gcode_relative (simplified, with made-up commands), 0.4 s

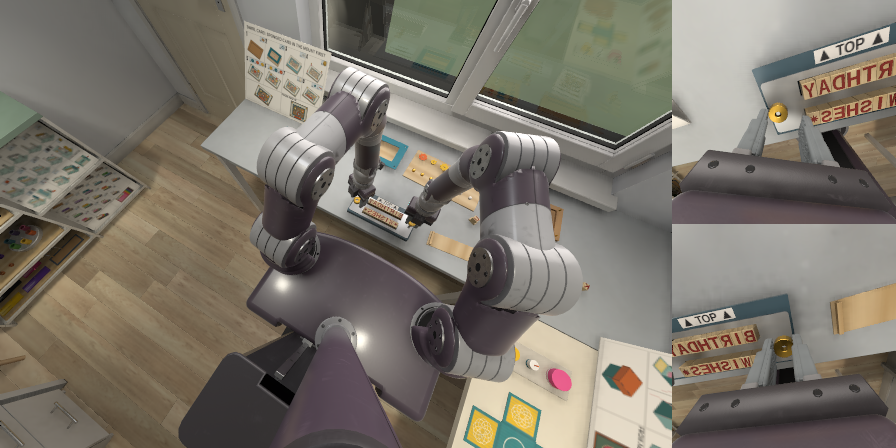R 396 -63 58, 1 -1 -100, 0 -100 1, 25. L 380 154 53, -2 1 -100, -44 -90 0, 44. Base. Camera -9 28 822, 31 18 -93, 50 -87 0

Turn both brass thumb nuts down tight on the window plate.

T1 G91 G1 X-2.2 Y-0.8 Z-2.4 A0.0 B0.0 C0.0 S0.0
T2 G91 G1 X0.5 Y-0.3 Z-0.3
